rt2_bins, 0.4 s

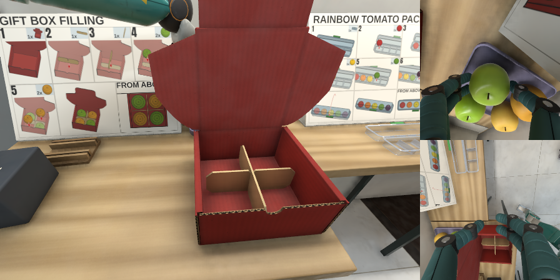R 496 -187 254, 9 5 -99, -90 -42 -10, 20, tips 0 -19 146, 12 18 147, -12 18 147. L 584 184 47, 19 -20 -96, 59 80 -5, 62, tips 0 40 145, 12 -39 146, -12 -39 146. Base. Head 20 37. Camera 189 30 273, 75 27 -61, 34 -94 0

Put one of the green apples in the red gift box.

0 128 128 128 128 128 128 215 128 128 128 128 128 128 128 128 128 120 127 169 128 126 122 160 128 128 128 128 128 128 128 128 128 128 128 128 128 128
